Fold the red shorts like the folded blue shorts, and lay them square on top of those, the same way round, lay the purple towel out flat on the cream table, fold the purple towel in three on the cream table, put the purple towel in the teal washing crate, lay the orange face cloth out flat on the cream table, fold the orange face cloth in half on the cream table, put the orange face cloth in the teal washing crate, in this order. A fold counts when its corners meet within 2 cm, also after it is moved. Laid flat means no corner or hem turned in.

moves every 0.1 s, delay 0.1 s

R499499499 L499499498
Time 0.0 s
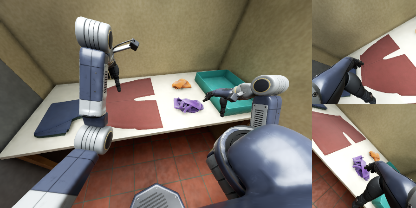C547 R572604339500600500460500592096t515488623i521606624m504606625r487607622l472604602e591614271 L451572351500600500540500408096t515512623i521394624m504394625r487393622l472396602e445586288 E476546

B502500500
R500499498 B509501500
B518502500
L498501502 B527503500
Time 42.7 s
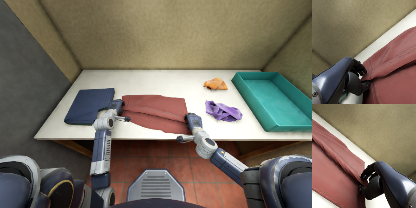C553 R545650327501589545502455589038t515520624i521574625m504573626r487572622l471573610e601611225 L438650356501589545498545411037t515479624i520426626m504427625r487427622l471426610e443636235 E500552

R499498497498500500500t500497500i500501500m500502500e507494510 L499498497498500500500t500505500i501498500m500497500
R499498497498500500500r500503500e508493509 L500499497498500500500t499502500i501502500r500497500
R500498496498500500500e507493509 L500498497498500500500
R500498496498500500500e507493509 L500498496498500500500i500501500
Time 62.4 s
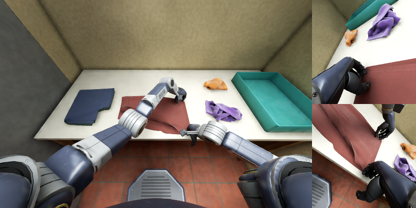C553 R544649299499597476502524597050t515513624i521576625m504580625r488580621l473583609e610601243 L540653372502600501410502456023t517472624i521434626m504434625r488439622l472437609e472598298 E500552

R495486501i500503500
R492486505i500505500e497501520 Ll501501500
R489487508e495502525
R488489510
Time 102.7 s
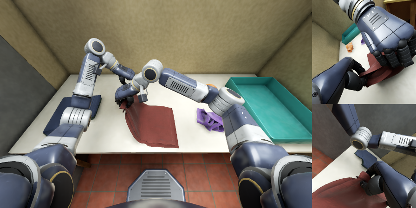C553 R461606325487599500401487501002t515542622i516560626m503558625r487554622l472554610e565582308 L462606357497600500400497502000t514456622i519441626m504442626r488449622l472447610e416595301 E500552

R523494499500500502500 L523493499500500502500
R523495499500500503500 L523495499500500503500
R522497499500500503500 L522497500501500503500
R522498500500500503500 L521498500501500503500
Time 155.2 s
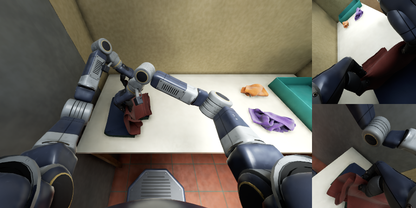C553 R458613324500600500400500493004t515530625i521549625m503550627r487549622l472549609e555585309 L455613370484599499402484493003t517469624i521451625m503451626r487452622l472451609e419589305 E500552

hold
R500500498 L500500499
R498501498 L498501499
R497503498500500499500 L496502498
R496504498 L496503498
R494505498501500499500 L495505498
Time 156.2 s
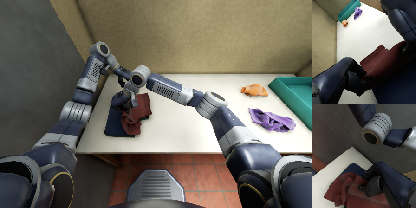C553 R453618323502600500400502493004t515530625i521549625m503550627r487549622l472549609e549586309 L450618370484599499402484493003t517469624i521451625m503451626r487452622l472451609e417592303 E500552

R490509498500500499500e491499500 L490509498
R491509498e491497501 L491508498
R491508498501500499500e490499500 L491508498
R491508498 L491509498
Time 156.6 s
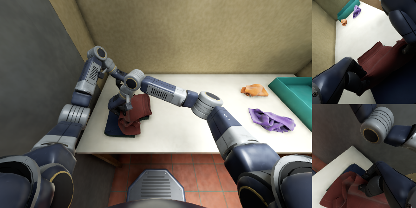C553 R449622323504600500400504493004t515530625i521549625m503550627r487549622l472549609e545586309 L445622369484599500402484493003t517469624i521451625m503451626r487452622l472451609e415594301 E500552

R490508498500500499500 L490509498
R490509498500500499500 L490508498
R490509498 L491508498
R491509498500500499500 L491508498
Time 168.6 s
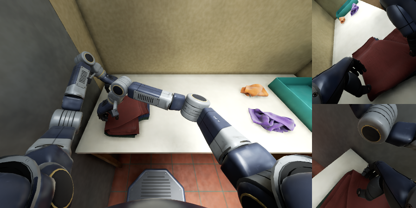C553 R437626320501600500400501493041t515519625i521574625m504574625r487574621l473576609e536587308 L430626368484599500402484493040t515481625i521426625m504426626r487426622l472424609e409595298 E500552

R505497498 L503496499
hold
hold
hold
R503500499
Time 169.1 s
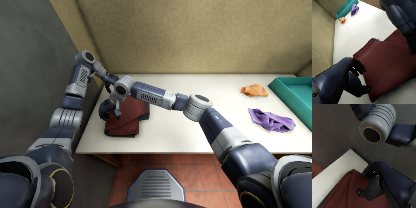C553 R438625320500600500400500493041t515519625i521574625m504574625r487574621l473576609e538588308 L431625368484599499402484493040t515481625i521426625m504426626r487426622l472424609e409594298 E500552

R505501499500500499500e503497502
R508502498500500498500
R510501498501500498500
R512502498501500497500
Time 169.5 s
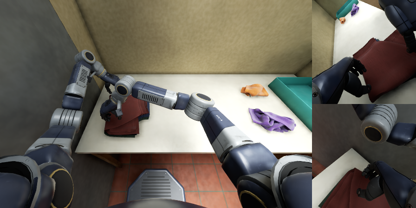C553 R441626320502600500400502493041t515519625i521574625m504574625r487574621l473576609e540587308 L431625368484599499402484493040t515481625i521426625m504426626r487426622l472424609e409594298 E500552

R513504498500500497500 L501499498
R515505498500500496500
R516505498500500496500
R516505497500500496500
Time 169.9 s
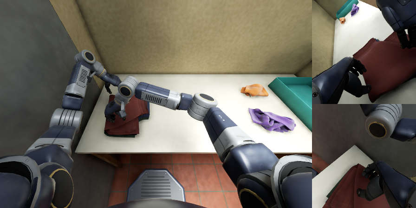C553 R447628319508600500401508493041t515519625i521574625m504574625r487574621l473576609e543587308 L431625368484599499402484493040t515481625i521426625m504426626r487426622l472424609e409594298 E500552

R515506497501500495500
R514506498501500495500
R513506498500500495500
R512506497500500496500
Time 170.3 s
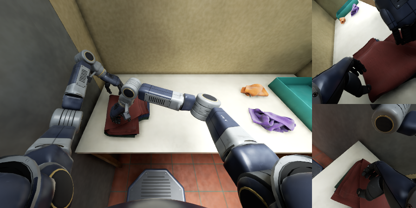C553 R453631319516599501401516493041t515519625i521574625m504574625r487574621l473576609e546588308 L431625368484599499402484493040t515481625i521426625m504426626r487426622l472424609e409594298 E500552

R511506497501500496500
R510506498501500496500
R508506498500500495500e500496501
R507506498500500496500e499496501
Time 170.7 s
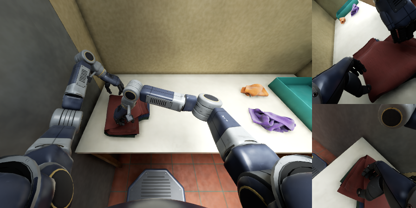C553 R457634318522598501403522493041t515519625i521574625m504574625r487574621l473576609e547587309 L431625368484599499402484493040t515481625i521426625m504426626r487426622l472424609e409594298 E500552

R506506498500500497500
R506507498
R505507498
R504507498
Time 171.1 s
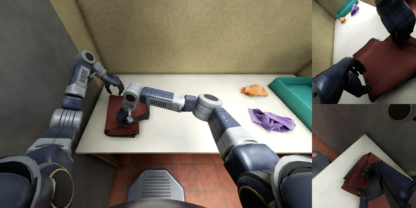C553 R460638317525597501403525493041t515519625i521574625m504574625r487574621l473576609e548588308 L431625368484599499402484493040t515481625i521426625m504426626r487426622l472424609e409595298 E500552

R504507498
R504507498
R504508498
R503507498
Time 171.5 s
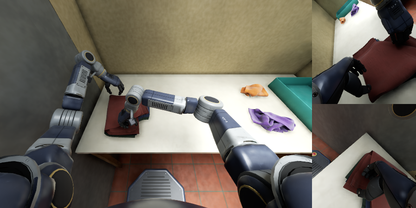C553 R461641317525597501403525493041t515519625i521574625m504574625r487574621l473576609e549591307 L431625368484599499402484493040t515481625i521426625m504426626r487426622l472424609e409595298 E500552

R502506498
R502505498
R502504499
R502503499
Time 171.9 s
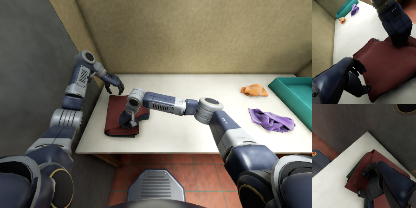C553 R461643317524597501403524493040t515519625i521574625m504574625r487574621l473576609e550592307 L431625368484599499402484493040t515481625i521426625m504426626r487426622l472424609e409594298 E500552

R502504498
Rm500500501
Rm500501501
hold
Ri500502501
hold
Ri501502501m500502501
R502502499
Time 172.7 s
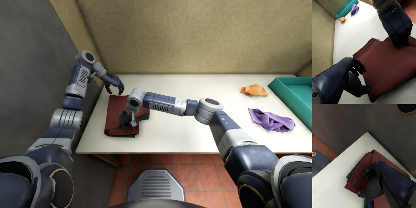C553 R461643317524597501403524494040t515519625i521573626m504573625r487574621l473576609e550592307 L431625368484599499402484493040t515481625i521426625m504426626r487426622l472424609e409594298 E500552

Ri501503501
R502501498m500502501
R503501498
R504502498i500503500
R505502497
R507502496m500501500
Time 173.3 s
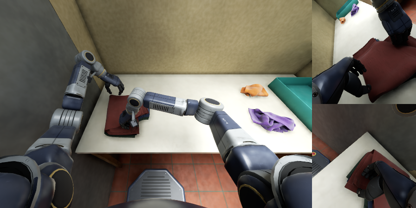C553 R462643317524597502403524494041t515519625i521575626m504575626r487574621l473576609e551592306 L431625368484599499402484493040t515481625i521426625m504426626r487426622l472424609e409594298 E500552

R509502495
R510503495i501500500
R510503495i501499500m500499500
R509503496i501497500e505498501
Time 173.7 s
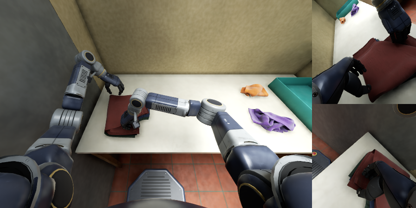C553 R464643315523597502403523494043t515519625i521577626m504576626r487574621l473576609e554593306 L431625368484599499402484493040t515481625i521426625m504426626r487426622l472424609e409595298 E500552

R508503496
R507503497i501496500m500499500
hold
Ri501495499
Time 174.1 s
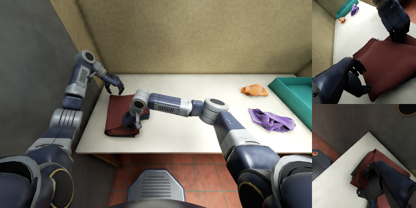C553 R466643315523597501403523494042t515519625i521577626m504575626r487574621l473576609e555592306 L431625368484599499402484493040t515481625i521426625m504426626r487426622l472424609e409594298 E500552

R504503498i500495499m500499499
hold
hold
hold
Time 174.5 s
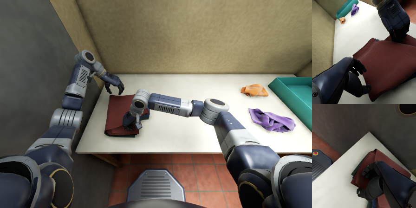C553 R466643314524597501403524494040t515519625i521574625m504574625r487574621l473576609e555593306 L431625368484599499402484493040t515481625i521426625m504426626r487426622l472424609e409594298 E500552

R504502499m500500501
R505502498
R506502497
R507502497
R509502497i500498501
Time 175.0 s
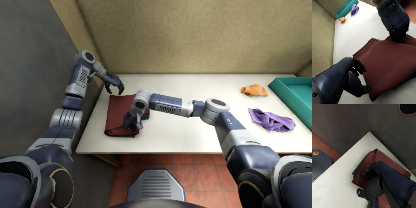C553 R468643314524597501403524494040t515519625i521573625m504574625r487574621l473576609e557593306 L431625368484599499402484493040t515481625i521426625m504426626r487426622l472424609e409594298 E500552

R510502496
R511502495i500499500m501499500
R512503494m501499500
R511503494
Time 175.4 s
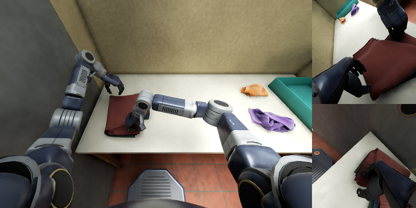C553 R471643313523597502403524494040t515519625i520574625m504574625r487574621l473576609e560594305 L431625368484599499402484493040t515481625i521426625m504426626r487426622l472424609e409594298 E500552

R510502495
R509502496
R508503496i501499500
R507503496
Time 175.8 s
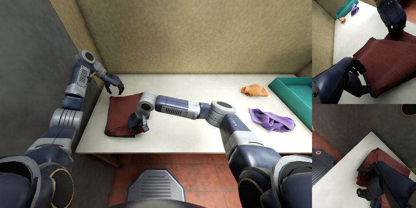C553 R473643311524597502403524494040t515519625i521574625m504574625r487574621l473576609e563594304 L431625368484599499402484493040t515481625i521426625m504426626r487426622l472424609e409594298 E500552

hold
R504502498
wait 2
R503501498m499500500
R503499498
R503495498
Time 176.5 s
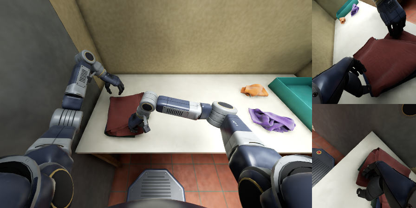C553 R474643311524597502403524493040t515519625i521573625m504574625r487574621l473576609e563594304 L431625368484599499402484493040t515481625i521426625m504426626r487426622l472424609e409594298 E500552

R502492500
R502488505i500500501
R502486510i500501500
R502486515
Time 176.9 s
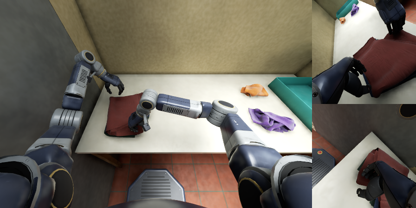C553 R475639313525597501403525493040t515519625i521573626m503574625r487574621l473576609e563592305 L431625368484599499402484493040t515481625i521426625m504426626r487426622l472424609e409594298 E500552

R502488517
R502491515e498490505
R502493512
R502496506
